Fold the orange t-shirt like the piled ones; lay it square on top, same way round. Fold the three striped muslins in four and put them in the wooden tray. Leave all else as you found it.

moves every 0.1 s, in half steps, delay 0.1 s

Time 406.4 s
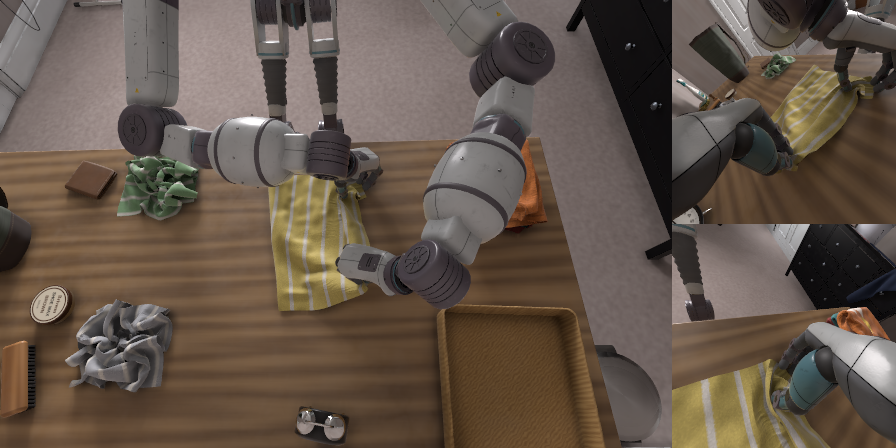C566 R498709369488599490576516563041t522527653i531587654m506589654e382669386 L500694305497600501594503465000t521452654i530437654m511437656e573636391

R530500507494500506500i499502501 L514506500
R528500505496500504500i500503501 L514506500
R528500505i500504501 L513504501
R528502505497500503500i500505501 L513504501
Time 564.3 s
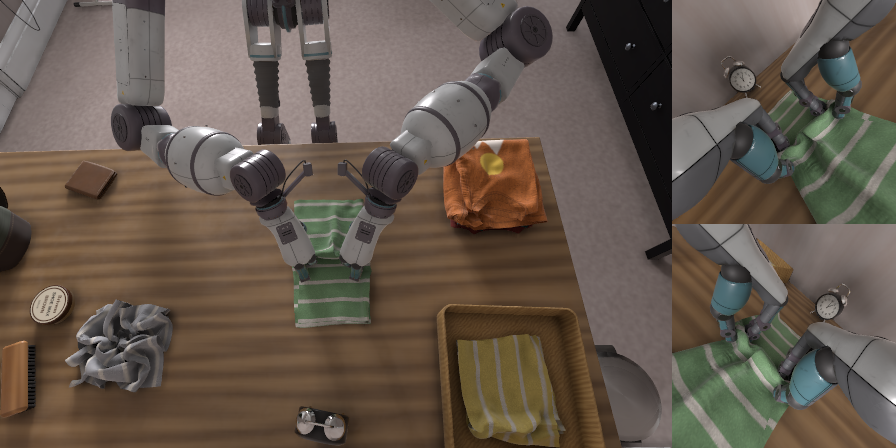C566 R469710320504600500536499407011t522537654i530563655m506573654e362686403 L497710320496600500536501593008t521461654i530435655m506429655e590655427

R498508490t500505499m500496500 L503508491t500493499m500505500
R498508490t500503499m500496500 L503508491t500498499m500505500
R500508492m500496500 L503508491m500506500
Rm500496501 Lm499505500
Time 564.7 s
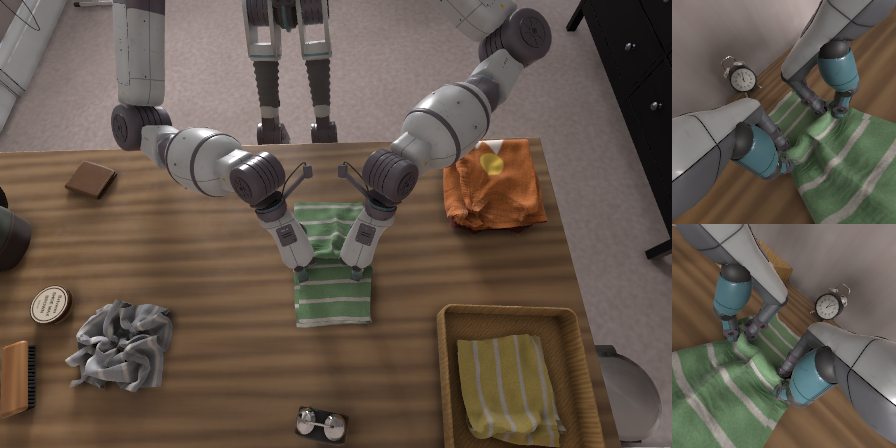C566 R469710319505600500536499407006t522539654i530562655m506567654e362686403 L497710319496600500536501593002t522458654i531437655m506434655e589655427

R499508496m500496501 Lt501482495i499510496m500503497
Rm500495500 Lt503468489i498518492m500507495
Rt501516496i499491497m500497498 Lt505458482i498525488m501510493
Rt503530490i498482492m501493495
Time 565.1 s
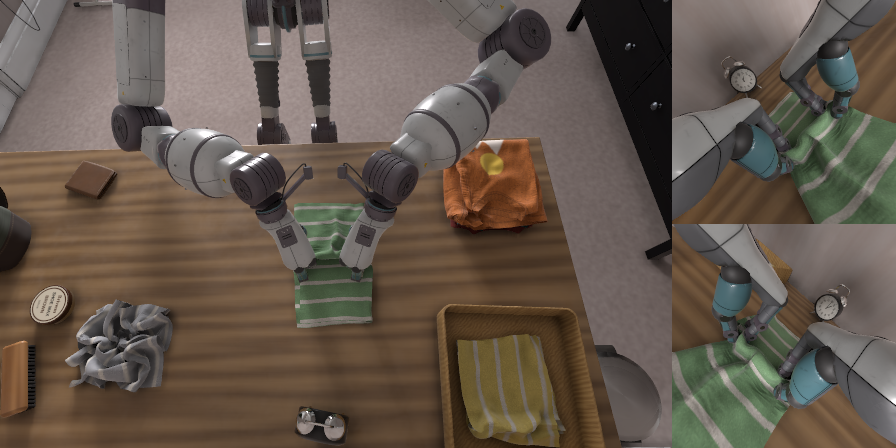C566 R469710318505600500536499407004t522538654i530561655m506564655e363686402 L497710318496600500536501593000t522458654i531438655m506436654e589656426

Rt504540484i498475488m501490494 Li497526487m501511494
Lt505460482
hold
Rt505539484m501489495
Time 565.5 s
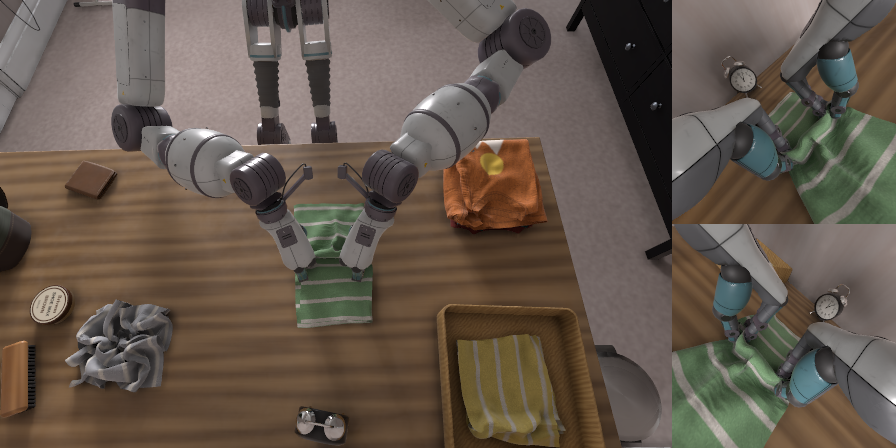C566 R469710318505600500536499407000t521541653i530560654m506562653e363686402 L497710318496600500536501593000t521456654i530438655m505437653e589656426

Rt505539483m501489494
R496506499 L503504497
R496502499 L503500497
R497496497m501489494 L503494497
R497488497 L503486500
R497480500t505539483 L503480500t505460482
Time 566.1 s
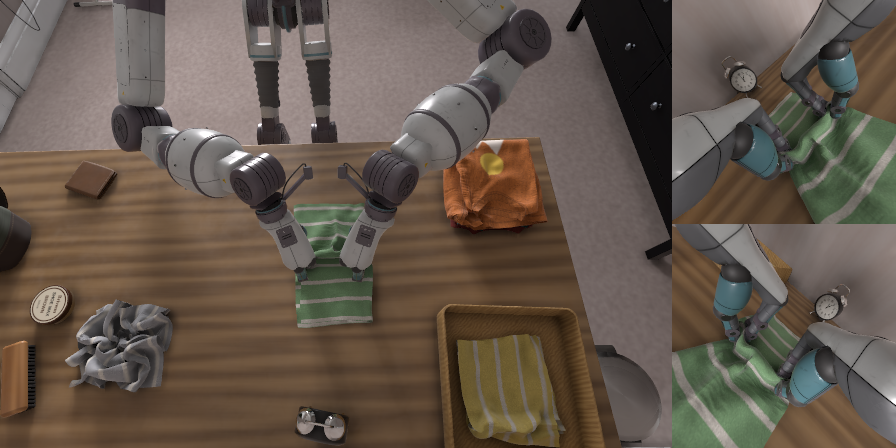C566 R469710318505600500535499407000t521541653i530561654m506562654e363686402 L497709318496600500536501593000t521456654i530437655m505438653e589655426

R499476501 L503476500m502510495
R497474500 L501474501
R499474499 L501472501
R497472500 L500472500
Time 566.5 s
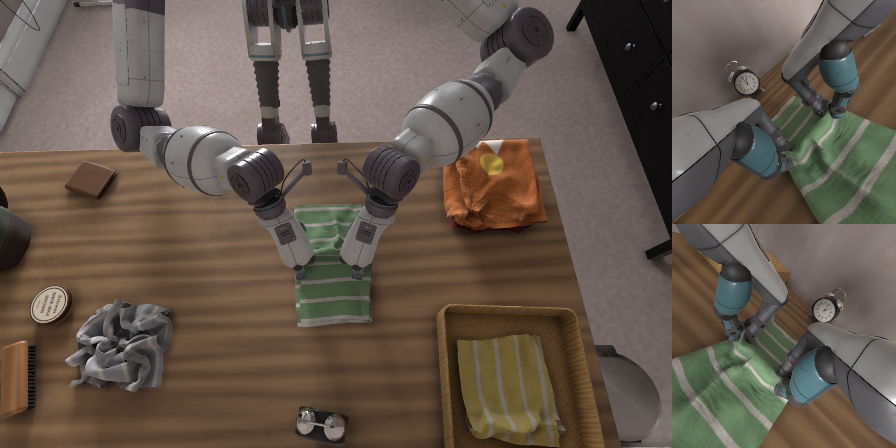C566 R469705318505600500535499407000t521541653i530561654m505562654e363685401 L497705318496600500536501593000t521456654i530437655m505438654e590654426

R499472499 L501472499m501511494
R499472499 L503474500
R499474499 L503474500
R499474501 L503474500
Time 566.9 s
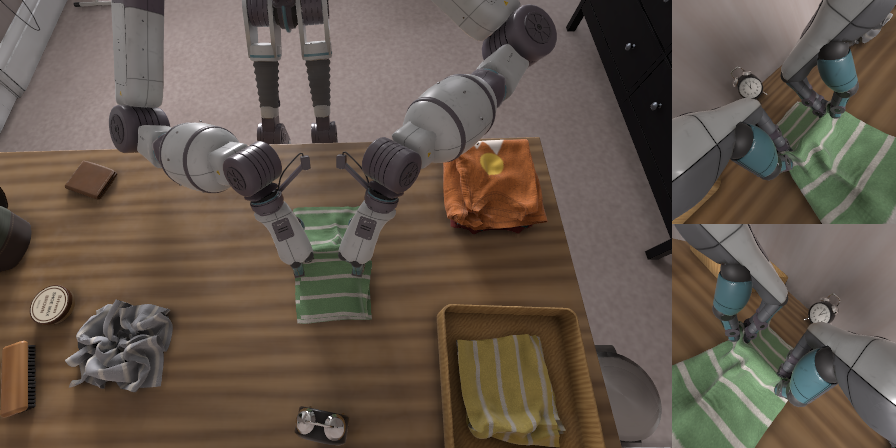C566 R469700318505600500535499407000t521542653i530561654m505562654e363683399 L497700318496600500536501593000t521456654i530437655m505438654e590652425

R500476500 L501474499
R500480500 L501478499
R500486500 L501484499
R499490501 L503490500
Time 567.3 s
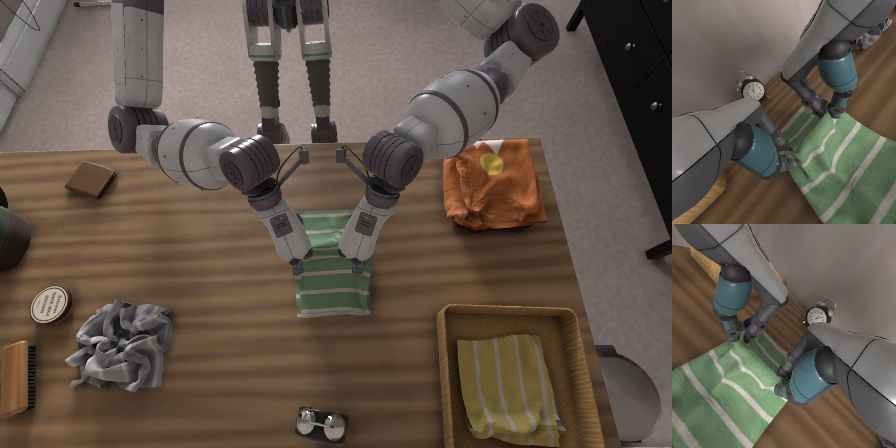C566 R469695318505600500535499407000t521542653i530561654m505562654e364682397 L497694318496600500536501593000t521456654i530437655m504438653e590651424

hold
R499498499
hold
hold
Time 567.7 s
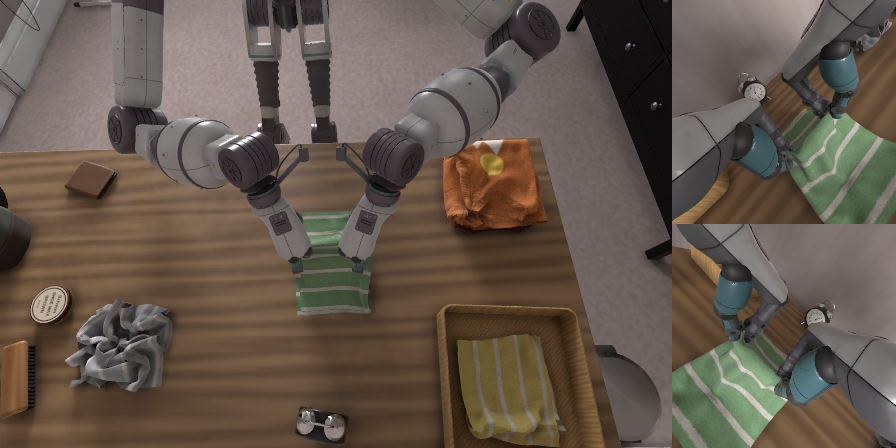C566 R469693318504600500535499407000t521542653i530561654m505562654e364681397 L497693318496600500536501593000t521456654i530437655m504438653e591650424

hold
R499492501 L501492501
R499480504e497488489 L500480503501500499500
R499466504 L500466503
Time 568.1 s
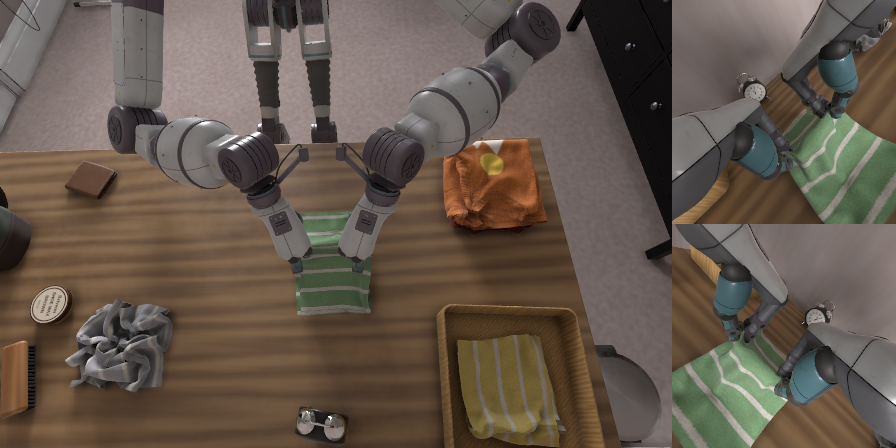C566 R469693318504600500535499407000t521542653i530561654m505562654e364681397 L497693318496600500536501593000t521456654i530437655m504438653e591650424

R497458506500498503500 L499458504
R500450508 L497450506e505476489
R500442508 L499444507501500499500
R500440508 L499440507
